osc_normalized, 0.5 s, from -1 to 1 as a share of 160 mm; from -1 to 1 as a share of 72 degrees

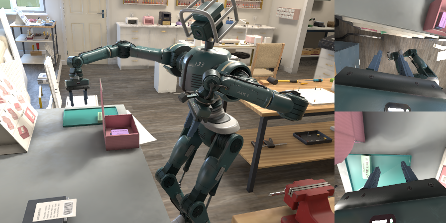R 591 -305 123, 2 18 -98, 100 -1 1, 58. L 357 333 214, 17 -26 -95, -34 -92 19, 44. Base. Camera 941 1095 688, -49 -78 -39, -85 52 5

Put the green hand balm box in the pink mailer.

[0.000, 0.000, 0.000, 0.000, 0.000, 0.000, -0.06, 0.000, 0.000, 0.000, 0.000, 0.000, 0.000, 0.20, -0.085, 0.223, -0.069]
